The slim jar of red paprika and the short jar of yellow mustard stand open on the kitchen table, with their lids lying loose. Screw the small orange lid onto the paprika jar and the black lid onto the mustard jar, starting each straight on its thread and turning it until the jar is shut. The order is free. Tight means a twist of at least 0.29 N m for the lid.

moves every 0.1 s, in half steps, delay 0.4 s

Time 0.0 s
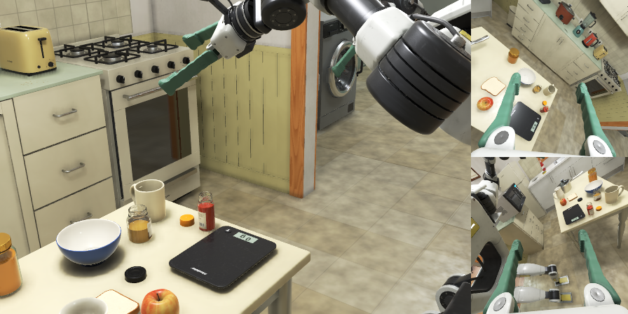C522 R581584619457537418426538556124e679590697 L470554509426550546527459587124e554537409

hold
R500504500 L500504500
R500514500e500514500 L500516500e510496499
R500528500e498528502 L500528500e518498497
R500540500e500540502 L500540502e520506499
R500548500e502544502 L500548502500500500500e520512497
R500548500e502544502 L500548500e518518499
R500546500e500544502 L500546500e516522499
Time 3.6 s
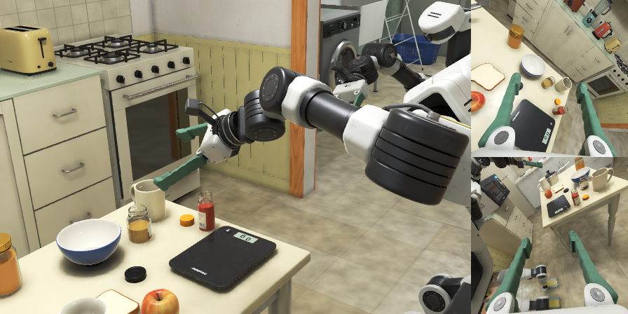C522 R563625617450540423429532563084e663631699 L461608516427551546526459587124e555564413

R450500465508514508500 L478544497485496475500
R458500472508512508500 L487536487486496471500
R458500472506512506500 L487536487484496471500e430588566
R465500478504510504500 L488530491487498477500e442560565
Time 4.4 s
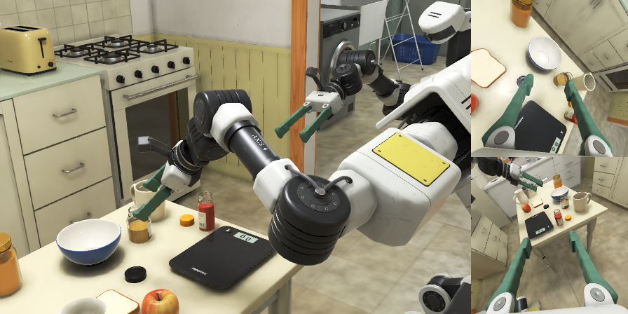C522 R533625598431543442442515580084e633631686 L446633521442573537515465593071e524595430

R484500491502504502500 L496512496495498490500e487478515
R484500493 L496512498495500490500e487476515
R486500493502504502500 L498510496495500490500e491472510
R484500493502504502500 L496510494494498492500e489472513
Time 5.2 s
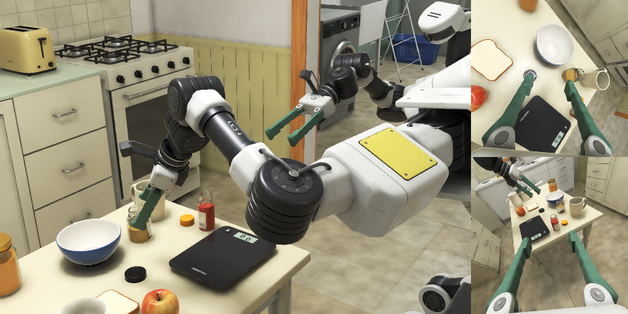C522 R526625595426542447446510584084e627630681 L445638520455585529509472596071e516592439

R486500493500502502500 L496510496493500490500e489476519
R478500491502504502500 L494516494491498485500e486470529
R467502486504506504500 L492524492487498479500e479458545
R461502484504508504500 L489526489485498477500e477448557
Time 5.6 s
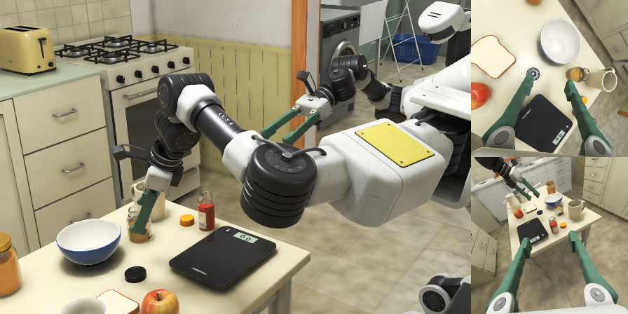C522 R523626593424541449448508585084e625631679 L444641519461589525505476597071e514587442

R461500484504508504500 L489528489485496475500e476450565
R463498484504508506500 L489528489485496475500e473454579
R457504482504508506500 L489532489483496475500e473466587
R441510473504508506500 L489550489483496475500e470484596
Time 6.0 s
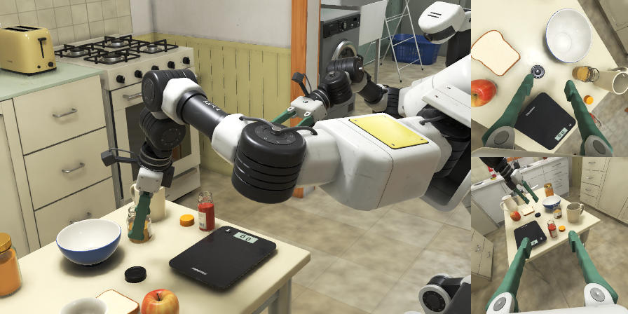C522 R517626591422541452450506586084e621631676 L443645517473595518502482598071e510580449

R430516468502506504500 L489570489483498477500e470506600
R443516475502504504500 L492560494489498487500
R467512486 L498536498
R488502493 L502512498500500500500
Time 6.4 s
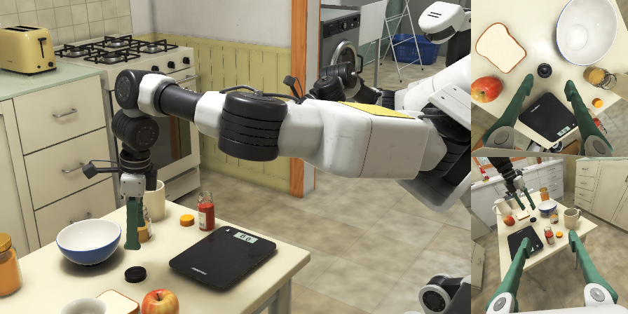C522 R508626587418539458455502589084e616632670 L440652515491599507497493600071e505570465

hold
hold
L498502502
hold
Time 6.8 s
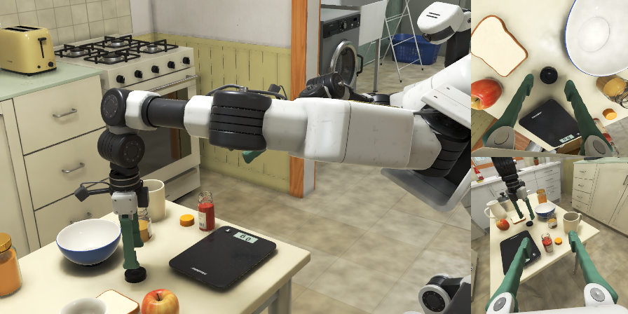C522 R497629582416538460457500590084e610632663 L439663513500600500496500600071e500573479

R502500500 L500500500
L500510498
L500520498
L500534498
